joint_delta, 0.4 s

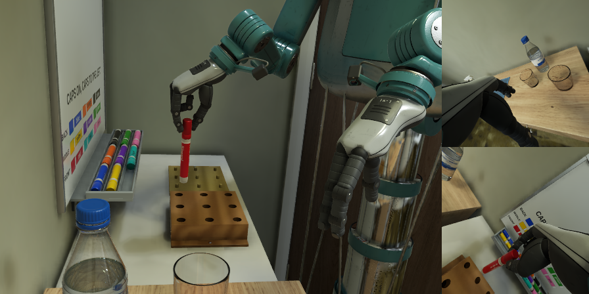R joints 11 17 -30 109 -18 -90 45, 429 -224 252, -1 -20 -98, 94 -34 6, 4, tips 13 33 124, 22 59 126, 7 45 63. L joints 14 20 -27 107 0 -81 42, 458 201 256, 0 0 -100, -98 -20 0, 96, tips 15 12 123, 21 -106 124, 4 -106 125. Torso joints 522. Base. Camera 871 463 466, -59 -75 -30, -80 60 6

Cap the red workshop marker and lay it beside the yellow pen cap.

R621478476323417463499496t507521492i498477490m500500500 B500500500
